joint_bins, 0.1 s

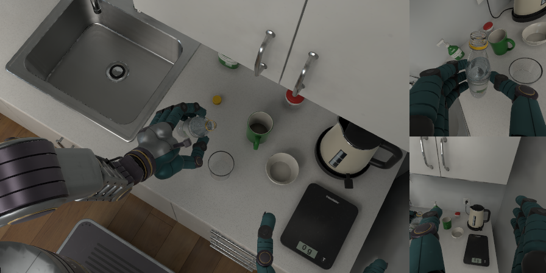R joints 77 8 5 141 102 77 -87, 496 -548 1338, 100 6 -7, 7 -99 11, 202, tips 0 -119 232, 37 116 235, 0 116 235, -37 116 235. L joints -58 63 -30 130 22 -47 67, 684 -121 1057, 81 -15 -56, -46 -76 -46, 54, tips 0 44 231, 37 -33 234, 0 -38 234, -37 -38 235. Torso joints 242. Camera 282 -402 2330, 29 18 -94, 52 -86 0

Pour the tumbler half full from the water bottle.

128 128 128 128 128 128 128 255 128 128 128 128 128 128 128 128 128 128 128 128 121 130 126 130 136 130 123 50 128 128 128 128 128 128 128 128 128 128 128 128 128
